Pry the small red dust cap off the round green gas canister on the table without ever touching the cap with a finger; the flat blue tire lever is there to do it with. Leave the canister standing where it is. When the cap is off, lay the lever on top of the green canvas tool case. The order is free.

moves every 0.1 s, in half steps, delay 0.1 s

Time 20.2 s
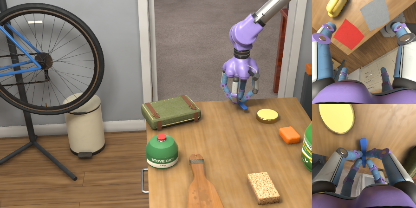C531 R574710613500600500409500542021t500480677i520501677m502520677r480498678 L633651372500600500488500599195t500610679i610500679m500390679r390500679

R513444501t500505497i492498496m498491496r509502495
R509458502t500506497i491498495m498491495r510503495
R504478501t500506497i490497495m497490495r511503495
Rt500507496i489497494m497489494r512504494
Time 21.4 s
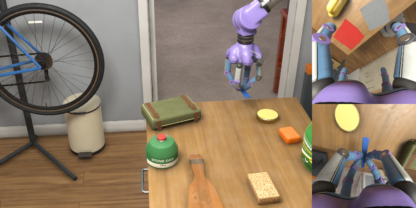C531 R576698614500600500410500543015t500483676i518505676m503517676r483494676 L633651372500600500488500599195t500610679i610500679m500390679r390500679

R502492516
R502492520498502502500
R503490524501502504500
R506488525501502504500
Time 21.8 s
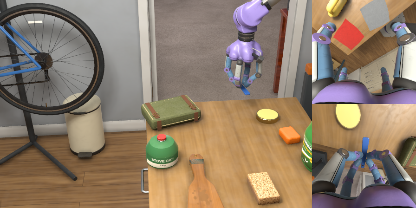C531 R577696617498600499410499544015t500483676i518505676m503517676r483494676 L633651372500600500488500599195t500610679i610500679m500390679r390500679

R506488527499502504500
R506488527499502504500
R507490531499502504500
R507490531499502504500
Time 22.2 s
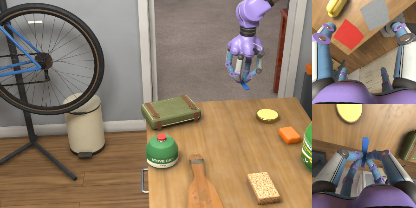C531 R578694623495600499411496545014t500483676i517505676m504517676r483494676 L633651372500600500488500599195t500610679i610500679m500390679r390500679

R507490531497502507500
R509492531497500507500
R509496531499500506500
R507498531499502506500
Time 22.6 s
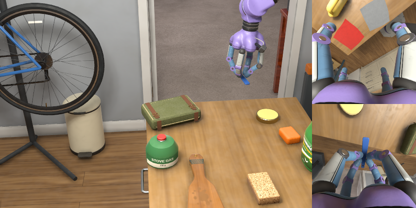C531 R579691629491600497411493546014t500483676i517506676m504517676r483494676 L633651372500600500488500599195t500610679i610500679m500390679r390500679

R506500527497502507500
R508504525497502507500
R505506521498502509500
R502508518498502509500
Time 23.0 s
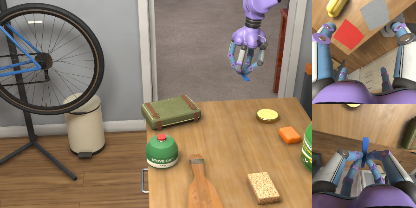C531 R581691635486599496412490547014t500483676i517506676m504517676r483494676 L633651372500600500488500599195t500610679i610500679m500390679r390500679

R500512516498502509500
R496514511497502507500
R493516506498500509500
R490516502498500509500
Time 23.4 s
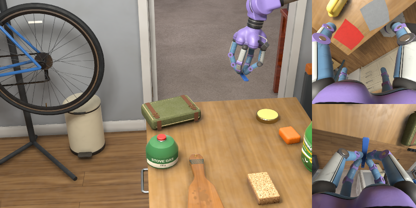C531 R580694638480598494414486548014t500483676i517506676m504517676r483493676 L633651372500600500488500599195t500610679i610500679m500390679r390500679

R487518495498502509500
R484518491498502509500
R479518486498500509500
R476518483498498509500
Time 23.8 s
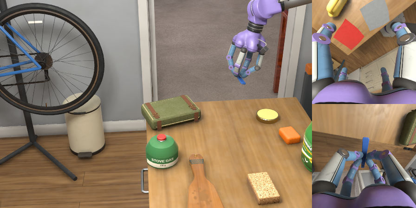C531 R578697637474596492415481549014t500483676i517506676m504517676r483493676 L633651371500600500488500599195t500610679i610500679m500390679r390500679

R470514476498498509500
R467512471496500509500
R464510467496500509500
R463508463498498509500
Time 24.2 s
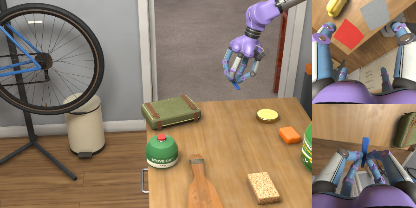C531 R572701633468594490416477549014t500483676i517506676m504517676r483493676 L633651372500600500488500599195t500610679i610500679m500390679r390500679

R462506459498498509500
R460504458498498509500
R459500456498498509500
R459496454498498509500
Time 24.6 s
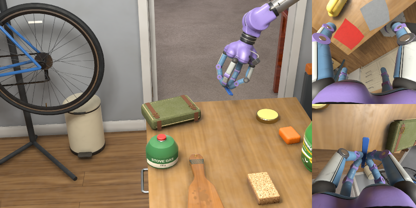C531 R564702624463592488417473549014t500483676i517506676m504517676r483493676 L633651372500600500488500599195t500610679i610500679m500390679r390500679

R459492454498498509500
R459490452498498509500
R461488453497498507500
R463486453497498507500
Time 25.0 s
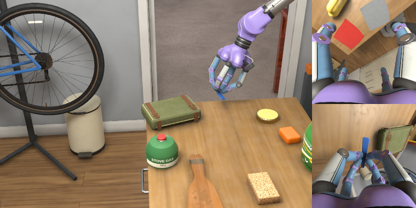C531 R555701614458590487418468548014t500483676i517506676m504517676r483493676 L633651372500600500488500599195t500610679i610500679m500390679r390500679

R465484454499498506500
R468484456499500506500
R470484459499500506500
R473484463499498506500
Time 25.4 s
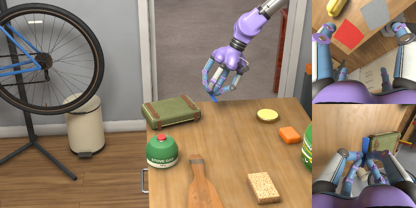C531 R547698605454588486419465547014t500483676i517506676m504517676r483493676 L633651372500600500488500599195t500610679i610500679m500390679r390500679

R476484466499498506500
R479484470
R482486473497498503500
R485488477497498503500
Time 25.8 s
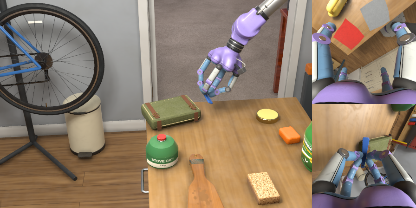C531 R542694598451586486420462547014t500483676i517506676m504517676r483493676 L633651372500600500488500599195t500610679i610500679m500390679r390500679

R488492482
R489494488496496501500
R492496494
R495498497
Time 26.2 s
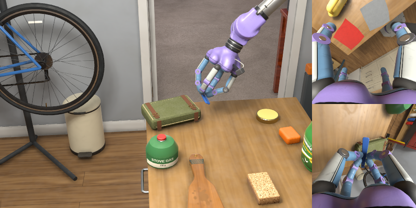C531 R539692594449585487421460547014t500483676i517506676m504517676r483493676 L633651371500600500488500599195t500610679i610500679m500390679r390500679

R496498499494496499500
R496500499
hold
hold
R517498504499498494500
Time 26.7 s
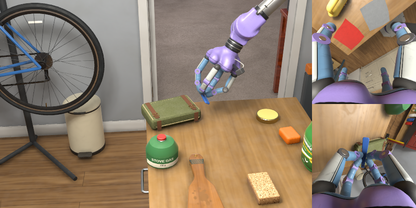C531 R539692593449585487421460547014t500483676i517506676m504517676r483493676 L633651372500600500488500599195t500610679i610500679m500390679r390500679

R535496509500498490500
R528494508502498491500
R511498504
hold
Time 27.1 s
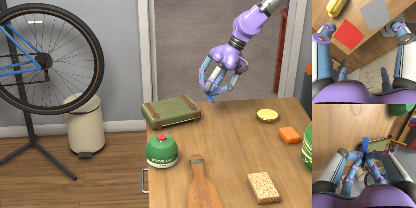C531 R544691594453587487419463546014t500483676i517506676m504517676r483493676 L633651372500600500488500599195t500610679i610500679m500390679r390500679

hold
hold
R515496505500502498500
R536492513501500496500
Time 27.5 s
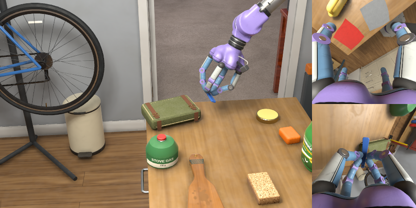C531 R544691595454588487419463545014t500483676i517506676m504517676r483493676 L633651372500600500488500599195t500610679i610500679m500390679r390500679

R554490521501500494500
R565488524501500494500
R570488527500500492500
R572486527502500491500
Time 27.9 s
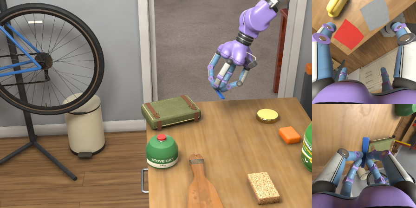C531 R554689598457589488418466545014t500483676i517506676m504517676r483493676 L633651371500600500488500599195t500610679i610500679m500390679r390500679

R561488523502500491500
R551492517500500492500
R544494515500500492500
R534496513
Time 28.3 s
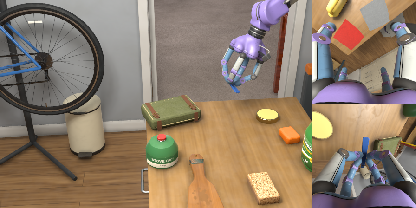C531 R567686603461591488416470545014t500483676i517506676m504517676r483493676 L633651372500600500488499599195t500610679i610500679m500390679r390500679

R525496511501500496500
R520498508
R515504503
R510516500
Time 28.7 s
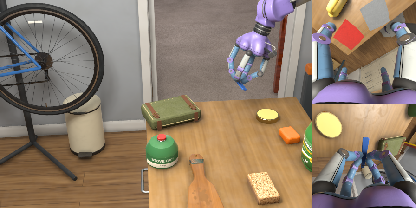C531 R573685606464593489415472545014t500483676i517506676m504517676r483493676 L633651371500600500488500599195t500610679i610500679m500390679r390500679

R506526501
R504528499
R504528501
R504528501
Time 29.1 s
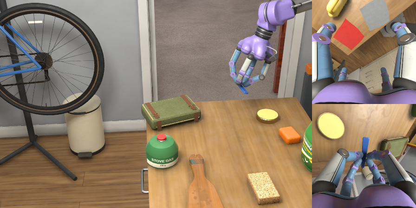C531 R574690606464593489415472545014t500483676i517506676m504517676r483493676 L633651372500600500488500599195t500610679i610500679m500390679r390500679

R502526502
R498522502
R496516501
R495510497
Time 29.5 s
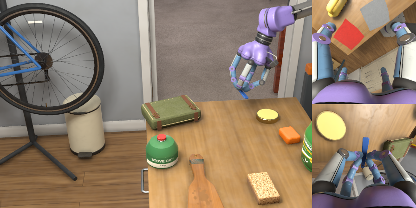C531 R575695606464593489415472545014t500483676i517506676m504517676r483493676 L633651371500600500488500599195t500610679i610500679m500390679r390500679

hold
hold
hold
R492500502500504498500
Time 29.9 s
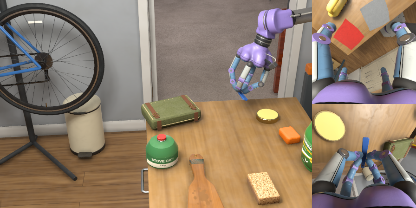C531 R574696606464593489415472545014t500483676i517506676m504517676r483493676 L633651372500600500488500599195t500610679i610500679m500390679r390500679

R483500498499508496500
R476502495499508494500
R472502492498510492500
R463504492498516492500
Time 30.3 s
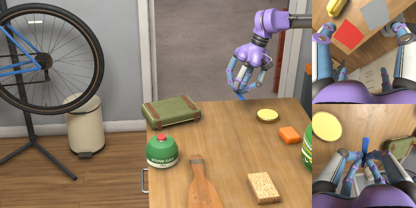C531 R571696605466593489416475548014t500483676i517506676m504517676r483493676 L633651372500600500488500599195t500610679i610500679m500390679r390500679

R457504489500518492500
R450504489500520490500
R440504487499524488500
R431504483499530486500
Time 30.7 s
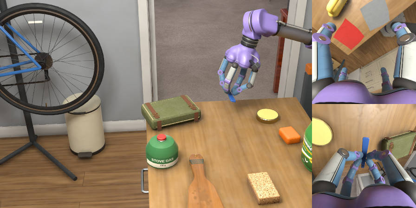C531 R563697604471595491421481558014t500483676i517506676m504517676r483493676 L633651372500600500488500599195t500610679i610500679m500390679r390500679

R424504480500532484500
R422504481502532483500
R420504481503534485500
R422504483505534485500
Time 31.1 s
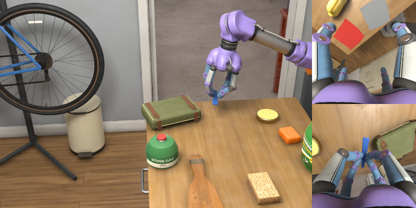C531 R548698601481598495434491574014t500483676i517506676m504517676r483493676 L633651372500600500488501599195t500610679i610500679m500390679r390500679

R429504483505530487500
R437504483506526490500
R452506488505520495500
R468510493503514497500
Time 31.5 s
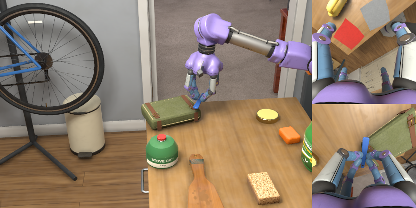C531 R534700597491600499451496587014t500483676i517506676m504517676r483493676 L633651371500600500488500599195t500610679i610500679m500390679r390500679

R483518496504508499500
R492524500
R498524500
R498520500
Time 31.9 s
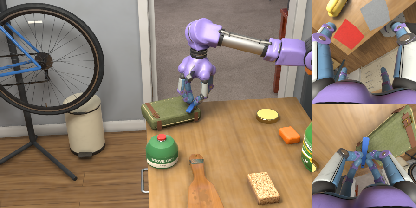C531 R529703596494600502457496590014t500483676i517506676m504517676r483493676 L633651371500600500488500599195t500610679i610500679m500390679r390500679

hold
hold
hold
Rt500504497i490496494m496491494r509504494
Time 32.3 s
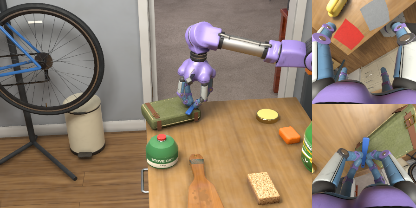C531 R529705596493600502457495590014t500483676i517506676m504517676r484493676 L633651372500600500488500599195t500610679i610500679m500390679r390500679

R500502500t500488501i507496500m496508500r492504500
Rt500466504i536496504m496537504r463504504
Rt500452504i552496504m497552504r449504504
R500498500i548497502m499548502r452504502
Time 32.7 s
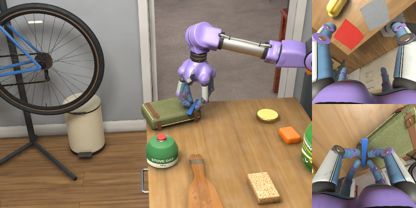C531 R529705596493600502457495590053t500462679i534503678m500535678r466497678 L633651372500600500488500599195t500610679i610500679m500390679r390500679

R500496500t500474499
R500490500m500512499
R500482500r496501500
R500478500498504500500
